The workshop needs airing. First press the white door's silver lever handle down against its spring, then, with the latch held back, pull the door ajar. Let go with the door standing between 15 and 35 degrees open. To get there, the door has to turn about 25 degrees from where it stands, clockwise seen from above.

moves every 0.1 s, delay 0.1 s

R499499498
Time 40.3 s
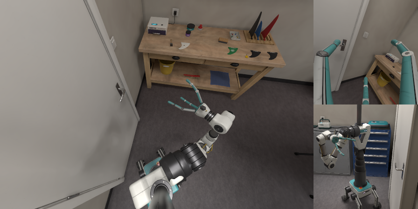C562 R536650348431507572572512569175t500404700i583548700m417548700e590732281 E472562

E492500
E470502
E438504
E405506
E377507
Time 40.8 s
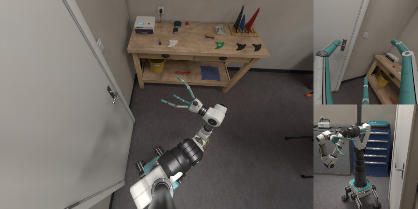C563 R511650353417507556556512582175t500404700i583548700m417548700e578732298 E460563

R500498499 E359508
E352508
E358508
E376507
E404506
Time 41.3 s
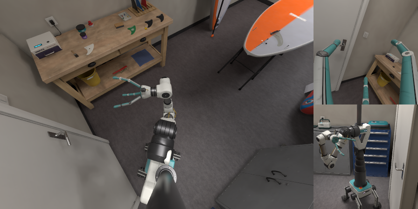C566 R427649330401507485486512598175t500404700i583548700m417548700e513731335 E417565

E439504
hold
hold
hold
hold
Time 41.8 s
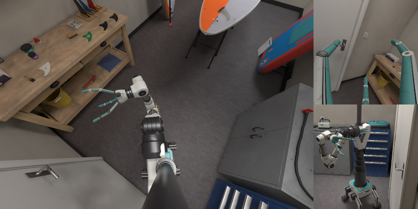C566 R409649313407507464465512593175t500404700i583548700m417548700e492731336 E405566

hold
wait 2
B494504500
B482511500
B468519500
B459525500
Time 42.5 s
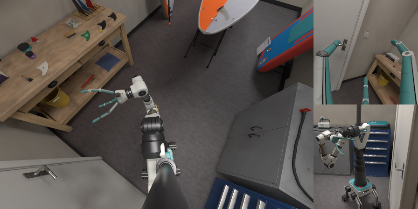C567 R409649311407507464465512593175t500404700i583548700m417548700e493730333 E405566

B457528500
B460525500
B469519500
B483509500
hold
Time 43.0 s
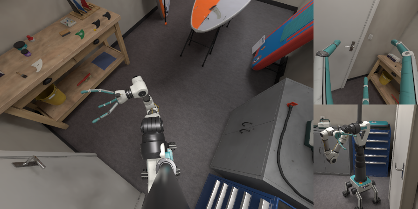C566 R408648314407507464465511593175t500404700i583548700m417548700e490731338 E405566

R497502505
hold
hold
hold
hold
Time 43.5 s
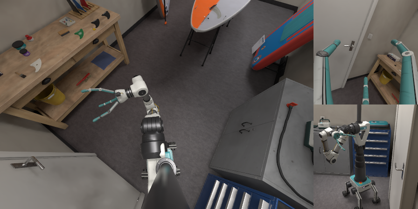C566 R409649313407507464465512593175t500404700i583548700m417548700e492731335 E405566

hold
hold
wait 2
E502499
E516497
E541493
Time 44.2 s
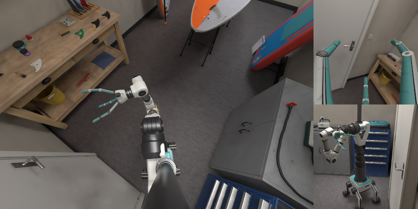C566 R409649313407507465466512593175t500404700i583548700m417548700e492731336 E405566

E573488
E604483
E630479
E649475
E658474
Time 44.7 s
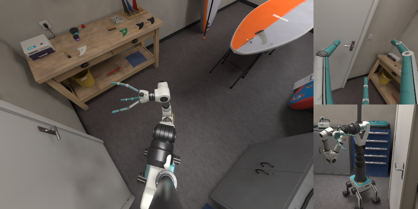C562 R455650344401507511512512599175t500404700i583548700m417548700e539732327 E432562

E658474
E648476
E630479
E603483
E570488
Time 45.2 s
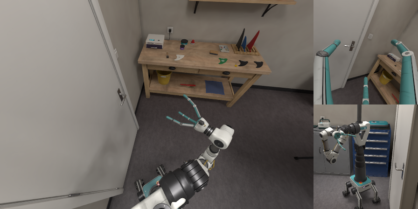C554 R548652341438507578578512561175t500404700i583548700m417548700e594734269 E478554

hold
hold
hold
hold
hold
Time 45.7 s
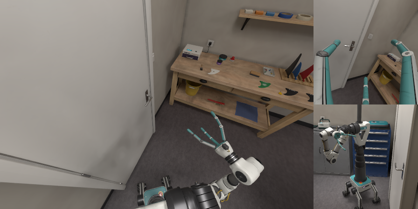C552 R567653330453507588588512546175t500404700i583548700m417548700e600735250 E488552

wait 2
R495502504495500504500t500505500i496498500m504498500
R491506510490500508500t500510500i491495500m509495500
R485511519482500515500t500512500i490494500m510494500
R481516527475500520500t500511500i491495500m509495500
R476520533469501525500t500511500i491495500m509495500
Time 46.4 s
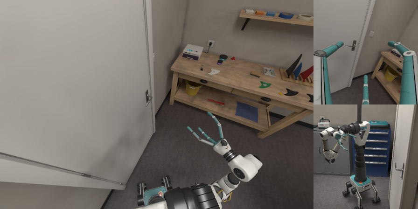C552 R563656335452515586585530543153t500417700i572541700m428541700e604732251 E488552

R473523538464503528500t500511500i491495500m509495500
R471524540462506530500t500511500i491495500m509495500
R471524540461508531500t500511500i491494500m509494500
R471524540461511531500t500511500i490494500m510494500e519472531
R471524539461513531500t500511500i490494500m510494500
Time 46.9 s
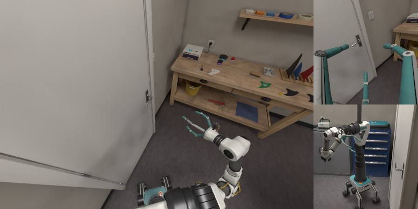C552 R553667350447536577566575511118t500436700i557533700m443533700e616720261 E488552

R471523538462515531500t500511500i490495500m510495500
R471523537462516531500t500510500i490495500m510495500
R472521535463518531500t500510499i487492499m513492499
R473521534464519532500t500501500i499499500m501499500
R473520533464520532500t500503500i496497500m504497500e485500532
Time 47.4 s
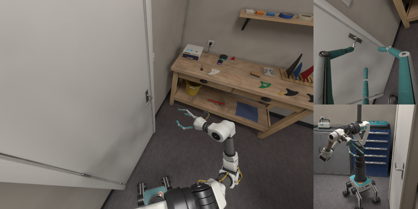C552 R542678364444550566527587458083t500451699i541524699m459524699e617711274 E488552

R473520532465521532500t500499500i502502500m498502500e478506531
R474518531465522532500e474510530
R474518530466522532500i502501500e470513526
R475517528467522532500t500499500e468516522
R476516527467522532500e466519519
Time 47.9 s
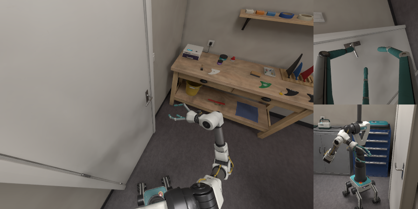C552 R532686376439554558476558422087t500450699i543525699m457525699e608714286 E488552

R477515525467522533500
R477514524468521534500
R478514523468520534500
R479513521468519535500
R480513520468518535500e460524503
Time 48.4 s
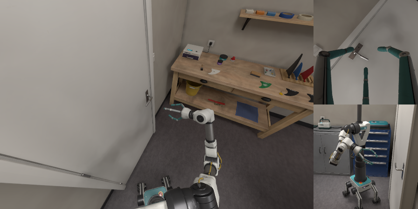C552 R523691385431549553440501420088t500450699i544525699m457525699e594722291 E488552

R481512518468517536500e458524500
R482511517468515537500e457524498
R482509516468514538500e458522496
R483509514468511538500e458521495
R484508513468509539500e458519495
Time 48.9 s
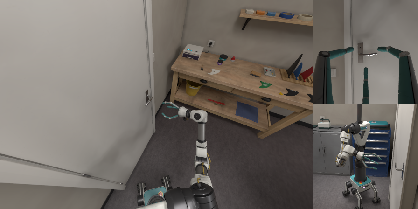C552 R515695392420534550441440446088t500450699i544525699m457525699e578731290 E488552

R484507512468507539500e457517495
R485507511468505539500e458514495
R486506509470502537500e460511497
R487504507472500534500
R490503505477499528500
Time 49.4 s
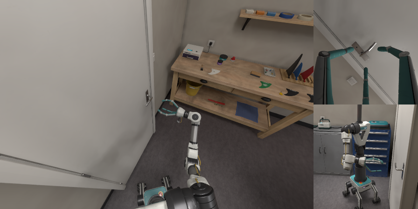C552 R510697396411510545480403484088t500450699i544525699m457525699e562737289 E488552

R492501504482498522500
R495500502489499514500
R497499500494499507500
hold
hold
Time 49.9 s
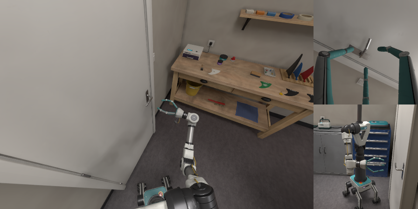C552 R508697397410500543500400500088t500450699i544525699m457525699e557738288 E488552

hold
R499499499
R497499500t500503500i497499500m502498500
R489498503t500508500i493496500m507495500
R479497507t500512500i490494500m510494500
R469496511t500511500i490494500m510494500
R461495514500501500500t500510499i487492498m513493498e478494511
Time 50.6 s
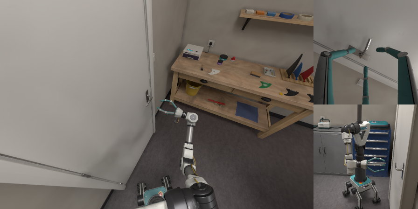C552 R504696399410500543500400500069t500460699i536520700m465520699e554737290 E488552

R456495516t500501500i499499500m501500500e474493512
R454494517t500506499i493496499m506496499
R453495517t500499501i503502501m497501501
R456496518
R459498517m497502501
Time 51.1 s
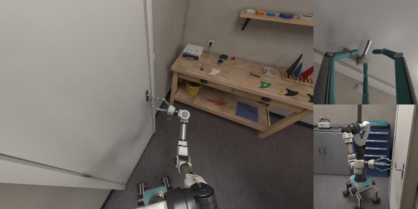C552 R488695406410500543500400500053t500466699i528516699m472516699e545734295 E488552

R464498515t500503500i497499500m502499500
R472498511t500505500i496498500m504498500
R480498508t500508500i494496500m506497500
R488500504t500511500i491495500m509495500
R493502502t500512500i490494500m510494500
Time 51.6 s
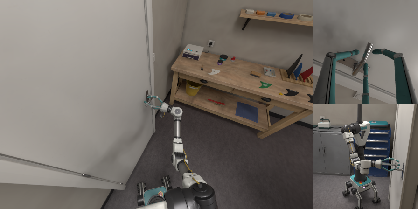C552 R476695411410500543500400500045t500472700i525514699m475515699e540731298 E488552

R497503500t500513500i490494500m510494500
R499503499t500506500i491495500m509495500
Rt500505500i496498500m504498500
Rt500501500i499500500m501500500
Rt500508498i493496498m507496498
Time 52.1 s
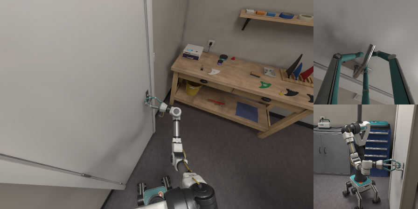C552 R476696412410500543500400500016t500486700i512507699m487507699e540732298 E488552

Rt500501500i498499500m502499500
Rt500504498i495497498m505497498
Rt500497501i502501501m498501501
hold
hold
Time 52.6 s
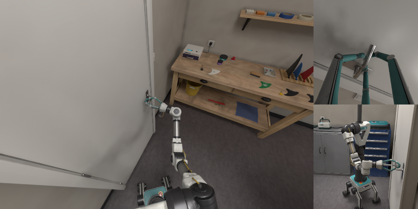C552 R476696412410500543500400500010t500489699i510506699m490506699e540732298 E488552

R499498498
R498497497
hold
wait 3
R499502499503500499500
R499506499506500497500
